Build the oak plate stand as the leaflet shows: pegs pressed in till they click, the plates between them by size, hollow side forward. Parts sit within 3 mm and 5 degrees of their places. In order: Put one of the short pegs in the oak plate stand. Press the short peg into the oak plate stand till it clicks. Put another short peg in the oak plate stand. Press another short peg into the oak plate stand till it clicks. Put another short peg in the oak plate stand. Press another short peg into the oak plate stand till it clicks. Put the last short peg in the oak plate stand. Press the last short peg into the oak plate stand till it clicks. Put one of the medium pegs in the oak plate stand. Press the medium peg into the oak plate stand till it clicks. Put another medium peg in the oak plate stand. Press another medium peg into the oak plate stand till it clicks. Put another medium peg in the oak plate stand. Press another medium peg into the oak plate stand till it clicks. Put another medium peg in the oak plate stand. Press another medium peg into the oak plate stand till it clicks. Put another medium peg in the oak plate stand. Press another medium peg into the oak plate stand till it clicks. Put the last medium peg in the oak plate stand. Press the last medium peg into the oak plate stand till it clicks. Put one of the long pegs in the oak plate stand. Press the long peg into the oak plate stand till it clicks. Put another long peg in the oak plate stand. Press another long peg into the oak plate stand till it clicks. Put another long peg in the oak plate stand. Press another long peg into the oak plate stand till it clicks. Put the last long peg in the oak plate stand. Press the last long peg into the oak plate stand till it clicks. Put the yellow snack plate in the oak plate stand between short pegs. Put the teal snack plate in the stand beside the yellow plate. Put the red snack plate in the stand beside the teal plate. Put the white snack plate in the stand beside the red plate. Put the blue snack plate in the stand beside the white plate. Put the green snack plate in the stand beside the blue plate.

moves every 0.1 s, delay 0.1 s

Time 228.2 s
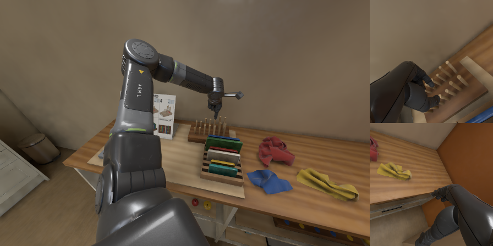C537 R630571252500600500586500550096t515488623i521606624m504606625r487607622l472604602e606534160 L542594401500600500469500405011t515472625i515436626m507456574r490460566l479461560e465515352 E560536

B464538480
B471530484
B479521489
B490510495
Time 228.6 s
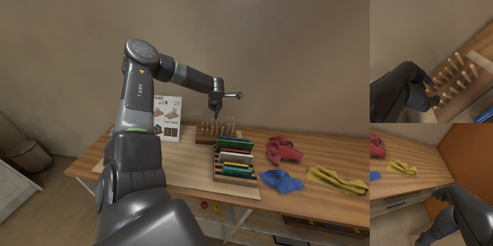C537 R631571252500600500586500550096t515488623i521606624m504606625r487607622l472604602e607534159 L542594400501600500469500405011t515472625i515436626m507456574r490460566l479461560e467514351 E560536

hold
hold
hold
hold
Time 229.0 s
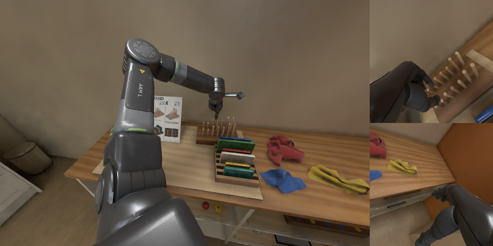C537 R630572252499600500586501550096t515488623i521606624m504606625r487607622l472604602e604534160 L541593400500600500469500405011t515472625i515436626m507456574r490460566l479461560e464514352 E560536

hold
hold
hold
hold
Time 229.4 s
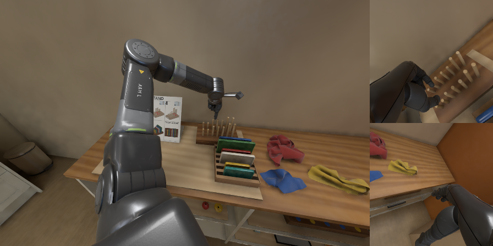C537 R630571252500600500586500550096t515488623i521606624m504606625r487607622l472604602e606534160 L541594401500600500469500405011t515472625i515436626m507456574r490460566l479461560e465515351 E560536

hold
hold
hold
L498498499
L496497500500499500500
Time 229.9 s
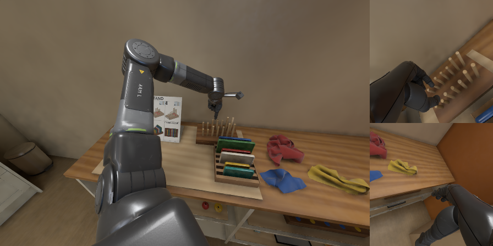C537 R630572252500600500586500550096t515488623i521606624m504606625r487607622l472604602e605534160 L541594401500600500469500405011t515472625i515436626m507456574r490460566l479461560e464515352 E560536

L493496500500498499500
L489494501500496498500
L485492502500495498500
L481491502499493498500
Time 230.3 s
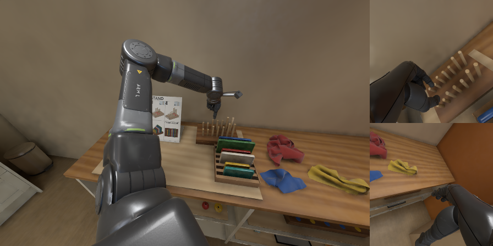C537 R630572252500600500586500550096t515488623i521606624m504606625r487607622l472604602e605534160 L538592402502600500473501404011t515472625i515436626m507456574r490460566l479461560e460515351 E560536

L477492502499492497500e480501496
L475492501498491496500e476502495
L474493499498491496500
L474494497497490495500
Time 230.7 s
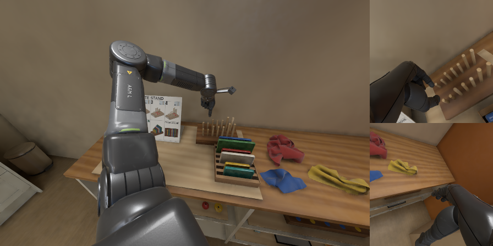C537 R630571252500600500586500550096t515488623i521606624m504606625r487607622l472604602e605534160 L529589402507600498484499401011t515472625i515436626m507456574r490460566l479461560e452516350 E560536

L474497494496490495500
L476500492495490494500e470516496
L480502489494491494500e471519497
L485504486494491493500e474523498
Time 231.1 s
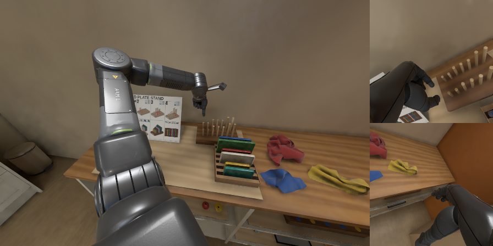C537 R630571252500600500586500550096t515488623i521606624m504606625r487607622l472604602e606534160 L521589400514599494495495400011t515472625i515436626m507456574r490460566l479461560e440522348 E560536

L490505482493492493500e477524498
L495507479493493493500e480527499
L501507476492495493500e484530501
L506506475493497493500e488530502
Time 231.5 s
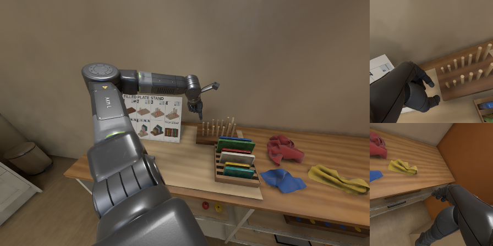C537 R630572252500600500586500550096t515488623i521606624m504606625r487607622l472604602e606534160 L518592394525596488505486401011t515472625i515436626m507456574r490460566l479461560e432532348 E560536

L511505473493498493500e492530503
L515503472494499494500e498530505
L519502470494500494500e502528506
L522499470495502494500e506526507
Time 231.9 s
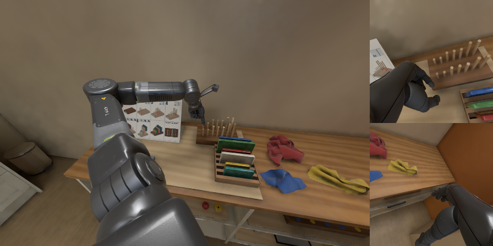C537 R630572252500600500586500550096t515488623i521606624m504606625r487607622l472604602e606534160 L523594383534592480506477403011t515472625i515436626m507456574r490460566l479461560e431543349 E560536

L523497470495503495500e509523508
L523494471497504496500e511520509
L522493472498504496500e512516508
L520492474499504496500
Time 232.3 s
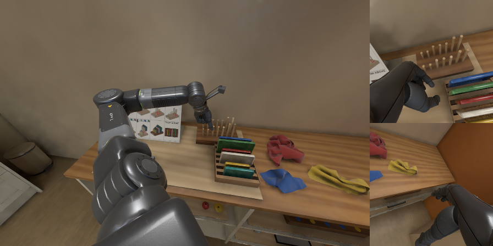C537 R630572252500600500586500550096t515488623i521606624m504606625r487607622l472604602e606534160 L531593372539588474500471404011t515472625i515436626m507456574r490460566l479461560e434551352 E560536

L519491476499503497500
Re499500500 L516490478499503498500e513509506
L514491481500503498500e512506507
L511492484500503498500e509501505
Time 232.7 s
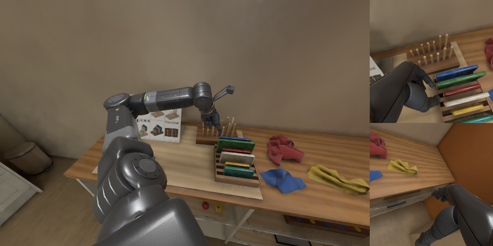C537 R630572252500600500586500550096t515488623i521606624m504606625r487607622l472604602e606534161 L538590363541586471495470405011t515472625i515436626m507456574r490460566l479461560e439555355 E560536

L508494487500503499500
L506494491
L504496494501501499500
hold
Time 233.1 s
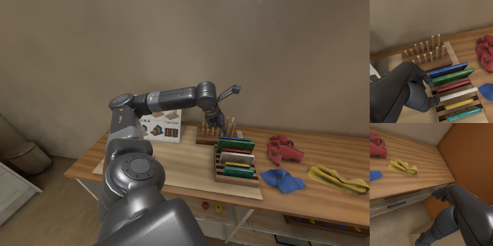C537 R630572252500600500586500550096t515488623i521606624m504606625r487607622l472604602e606534161 L541587359542586470491471405011t515472625i515436626m507456574r490460566l479461560e442555356 E560536

hold
hold
L500499499
L502501497499501501500
L505505494498501502500
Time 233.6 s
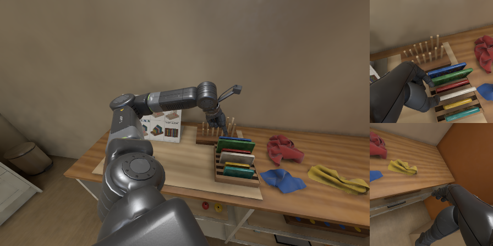C537 R630572252500600500586500550096t515488623i521606624m504606625r487607622l472604602e606534161 L542587359542586470491471405011t515472625i515436626m507456574r490460566l479461560e442556356 E560536

L510509489497502503500e515504506
L515513484496503505500e522504508
L520515479496505507500e530504510
L523518475497506509500e540504510
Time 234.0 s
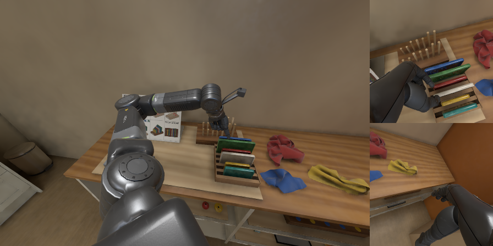C537 R630571252500600500586500550096t515488623i521606624m504606625r487607622l472604602e606534160 L545591354537586465490467406011t515472625i515436626m507456574r490460566l479461560e450557358 E560536

L524518472499507511500e544501510
L524518469501508513500e551495508
L523516469504509514500e553489506
L520512472507508515500e556483502
